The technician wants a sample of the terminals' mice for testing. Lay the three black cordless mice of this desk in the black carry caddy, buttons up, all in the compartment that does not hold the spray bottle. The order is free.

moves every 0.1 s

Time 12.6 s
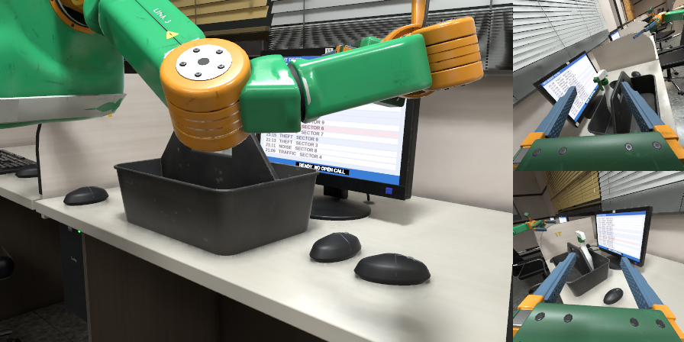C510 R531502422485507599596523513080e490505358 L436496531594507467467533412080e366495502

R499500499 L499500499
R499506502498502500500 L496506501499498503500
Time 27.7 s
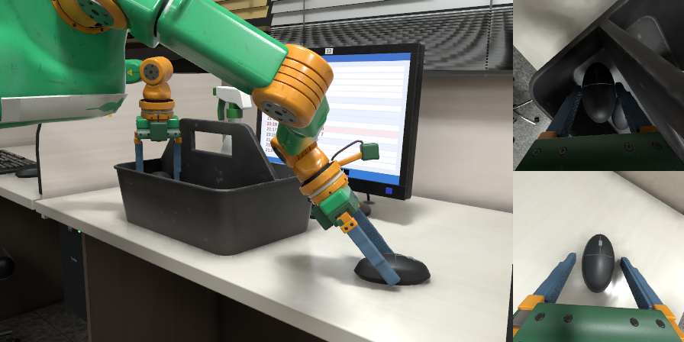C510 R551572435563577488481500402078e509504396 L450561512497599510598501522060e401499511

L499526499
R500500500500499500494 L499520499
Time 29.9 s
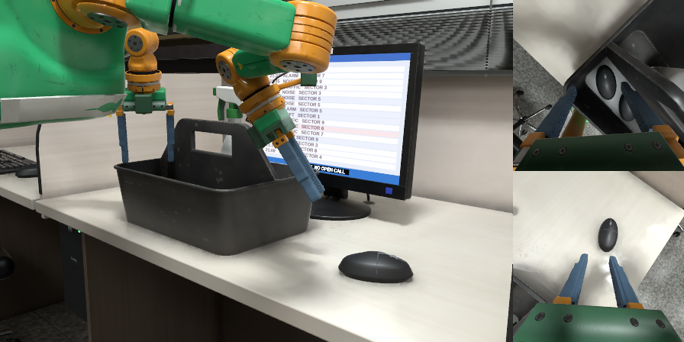C510 R524547449553584489479500402037e513490409 L445545515498599516599500511080e396492514

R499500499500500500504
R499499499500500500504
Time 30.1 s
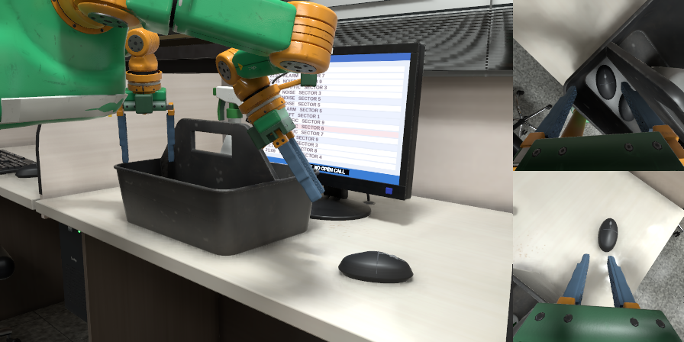C510 R524547449553584489479500402031e513490409 L445545515498599516599500511080e396492514

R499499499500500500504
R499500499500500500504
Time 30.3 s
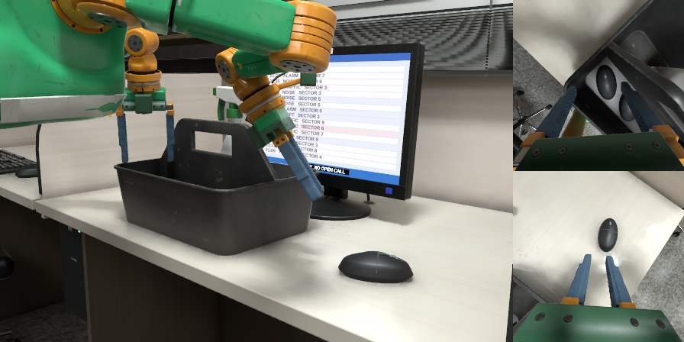C510 R524547449553584489479500402025e513490409 L445545515498599516599500511080e396492514

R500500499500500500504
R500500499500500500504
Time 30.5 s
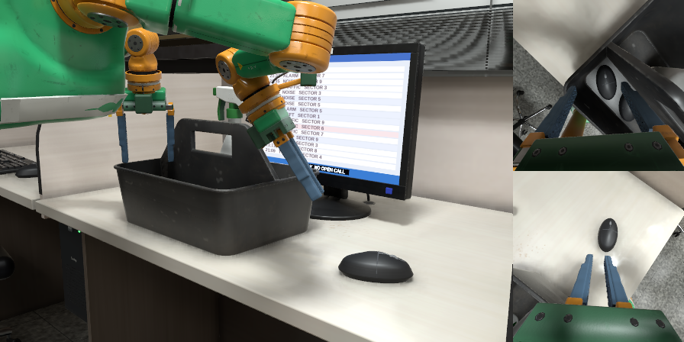C510 R524547449553584489479500402020e513490409 L445545515498599516599500511080e396492514

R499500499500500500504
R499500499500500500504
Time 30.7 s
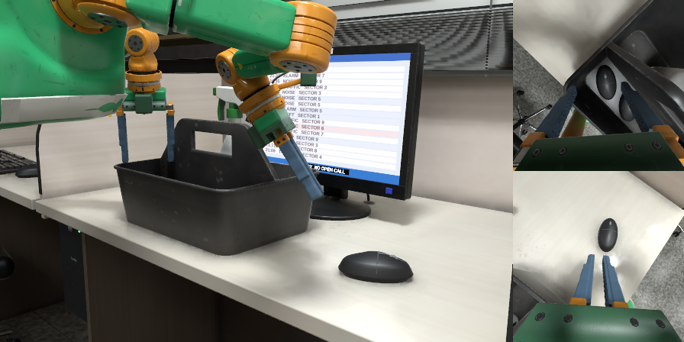C510 R524547449552584489479500402013e513490409 L445545515498599517599500511080e396492514

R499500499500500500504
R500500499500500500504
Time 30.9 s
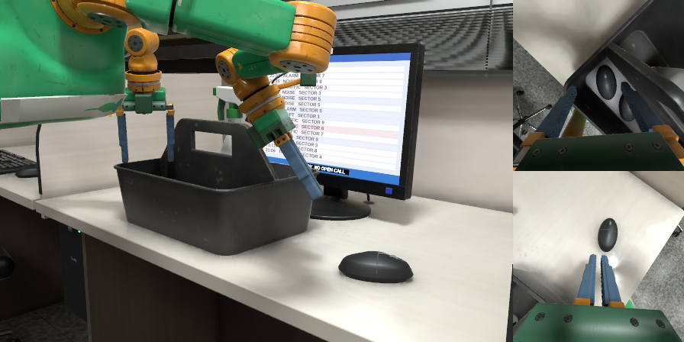C510 R524547449552584488479500402007e513490409 L445545515498599517599500511080e396492514

R500500499500500500504
R500500499501500500504
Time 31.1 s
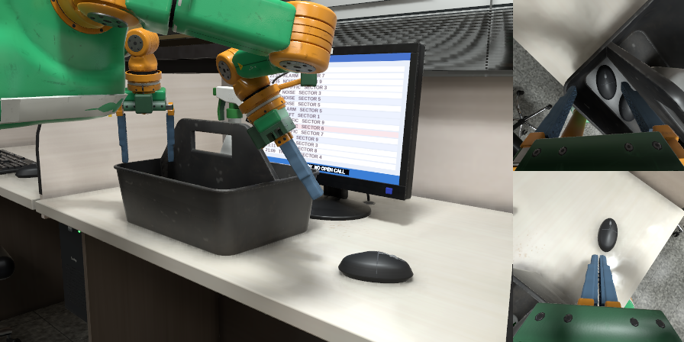C510 R524547449552584489479500402001e513490409 L445545515498599517599500511080e396492514

R501501498501500499540 L497497500500501500500
R505505495500501499540e501497499 L491489503501503500500
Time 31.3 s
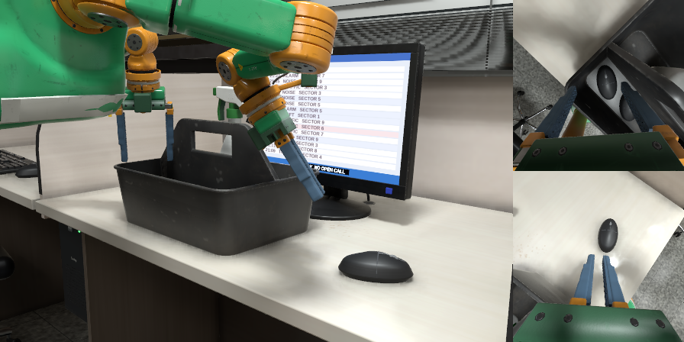C510 R525548448553584489479501402025e513490408 L444544516498599517600500510080e395491514

R510510491499502498540e501497498 L484480508502506500500
R515515488499503496540e501502494 L476472512503511499500
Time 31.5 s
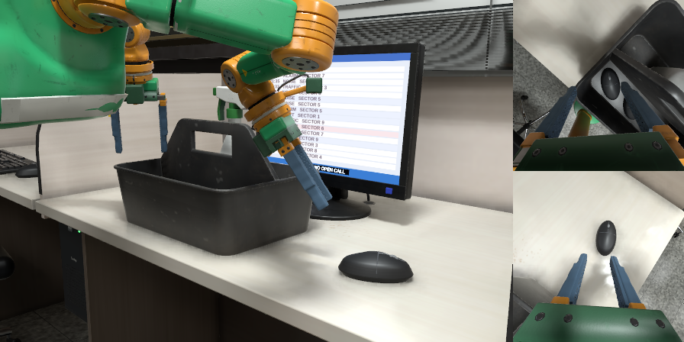C510 R528550446554583487477500403052e514489408 L440538518500598518600499504080e392489514

R519518486499503495539e500505494 L470468515504515500500
R520518485499504494500 L465470518504516500500
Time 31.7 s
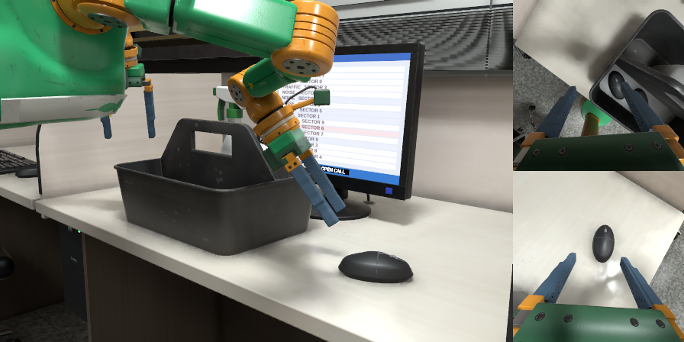C510 R532555443557581485474500403080e514491406 L433531522503598522600499492080e383484514

R520518485499504494500 L465477519504514501500
R516514488500503496500 L468490516504510501500
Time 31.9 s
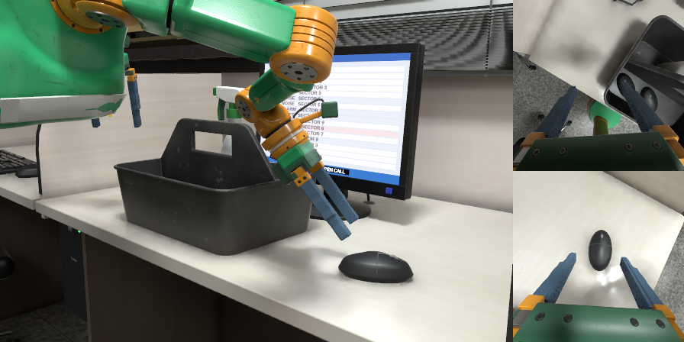C510 R536558441560578482471500404080e513492405 L425527526506597524598499482080e374480510

R512510491500501497500 L476499511502506501500
R506505495 L487500506501503501500
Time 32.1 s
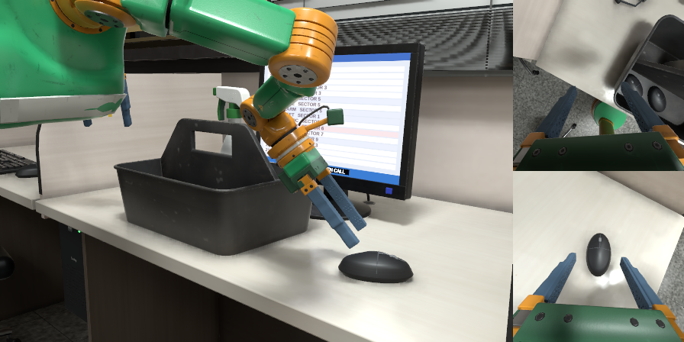C510 R538560439561577482471501404080e513493404 L422527528506597525598499479080e368478507

hold
L499500499
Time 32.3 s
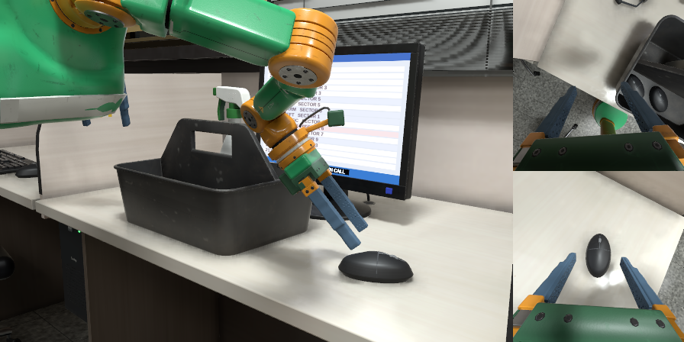C510 R539560439561577482471501404080e513493404 L421527529506597525598499478080e367477506

hold
R501503498
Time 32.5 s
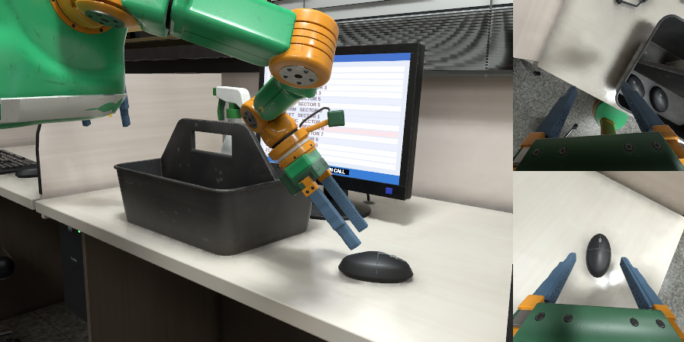C510 R539560439561577482471501404080e513493404 L421527529506597525598500478080e367477506

R506513496
R511522495
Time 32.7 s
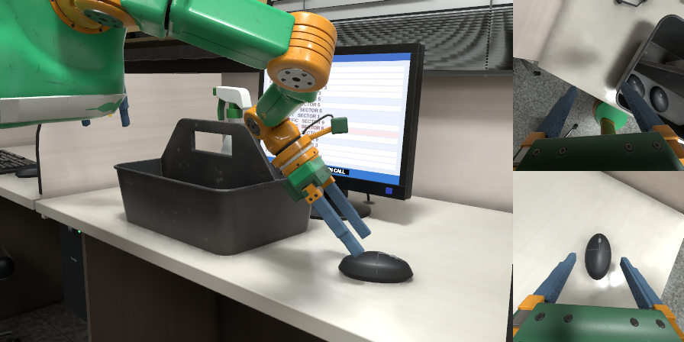C510 R540563439561577482471501404080e513495404 L421527529506597525598500478080e367477506

R512523495500500501500
R511520495
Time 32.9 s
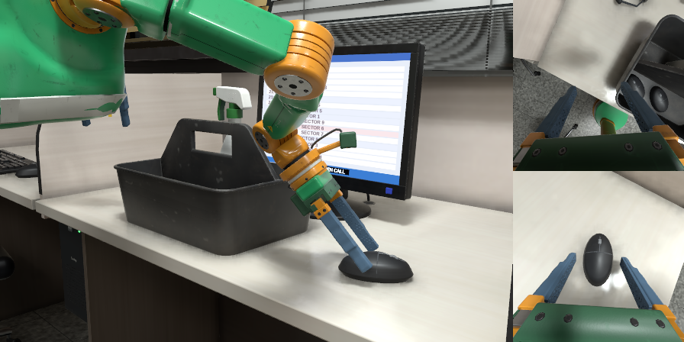C510 R543569437560578481471500404080e512497404 L421527529506597525598500478080e367477506

R508515497
R505509498
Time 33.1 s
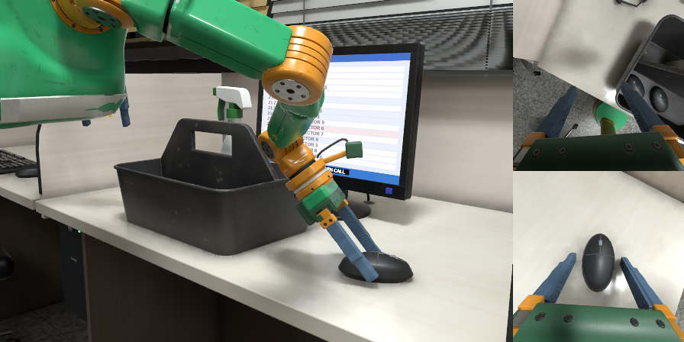C510 R545572437560578481471500404080e511498405 L421527529506597525598500478080e367477506

R502504498
R500501499
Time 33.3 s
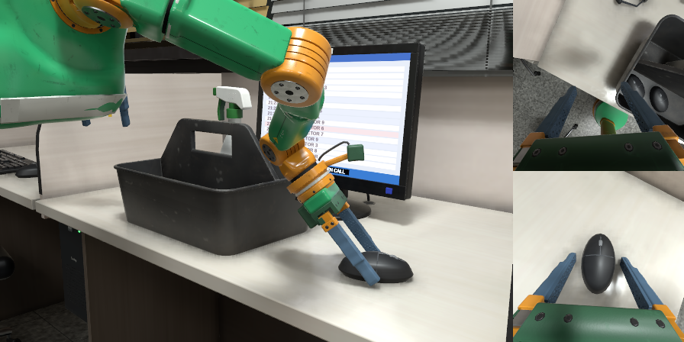C510 R545573437560578482471500404080e511499405 L421527529506597525598500478080e367477506

hold
R500500499500500500494
hold
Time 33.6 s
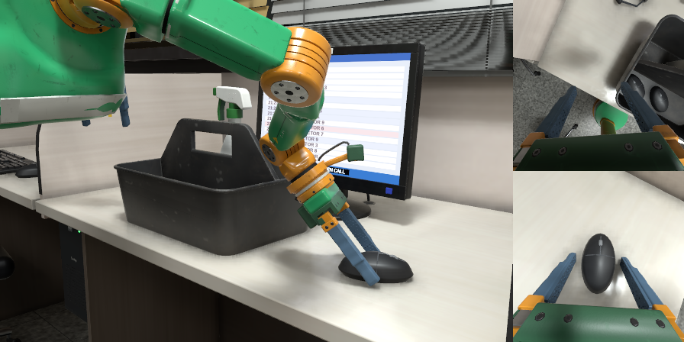C510 R545573437560578482471500404080e511499405 L421527529506597525598500478080e367477506

R500501499
R499501499500500500494
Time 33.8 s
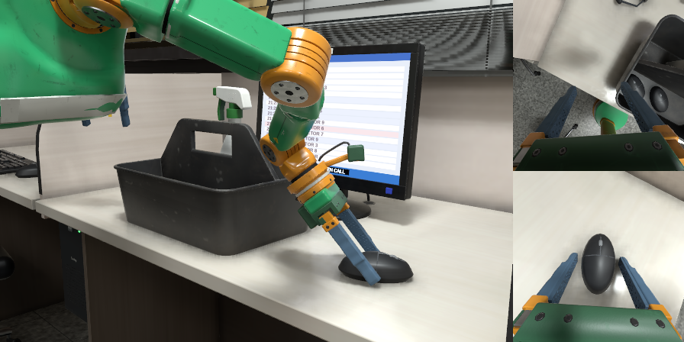C510 R546573437560578482471500404074e511499405 L421527529506597525598500478080e367477506

R499500499
R499500499501500500494
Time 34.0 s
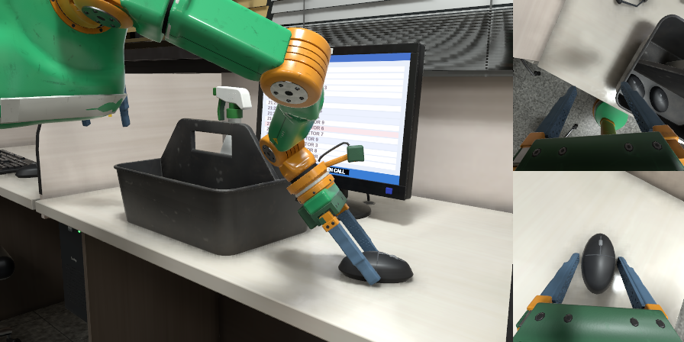C510 R545573437560578482471500404068e511499405 L421527529506597525598500478080e367477506

hold
R500500499500500500494
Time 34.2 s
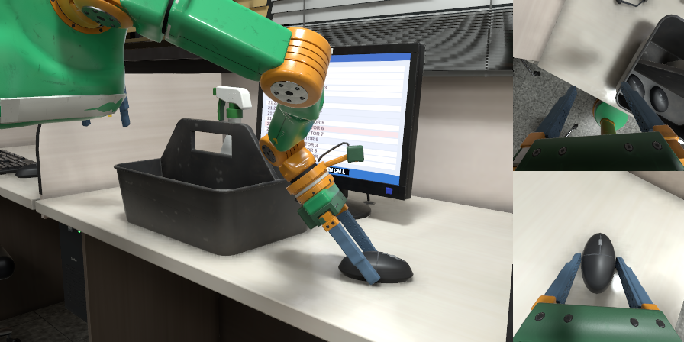C510 R545573437560578482471501404062e511499404 L421527529506597525598500478080e367477506

hold
hold
